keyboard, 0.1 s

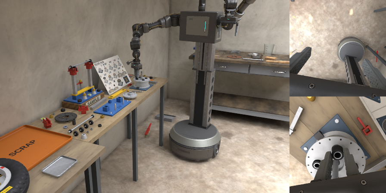R -76 674 2344, 1 100 -1, -63 1 78, 25. L 611 244 1968, 0 100 0, -83 0 55, 110. Base. Camera 785, 0 35 94, 100 0 0

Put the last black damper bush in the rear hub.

R> x24
